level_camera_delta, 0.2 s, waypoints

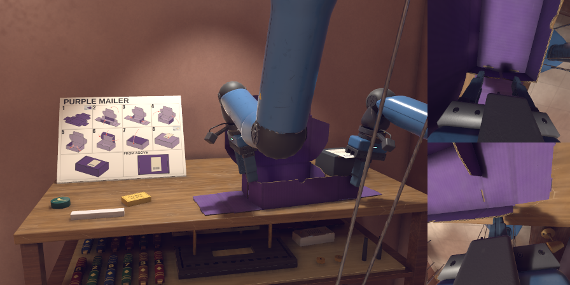R 393 319 980, -20 98 4, 94 18 29, 0. L 95 300 1002, 20 98 8, 25 3 -97, 63. Base. Camera 380, 0 21 98, 100 0 0

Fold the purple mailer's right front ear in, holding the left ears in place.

R486505537499500499500 L499509503501500501499 B500500500
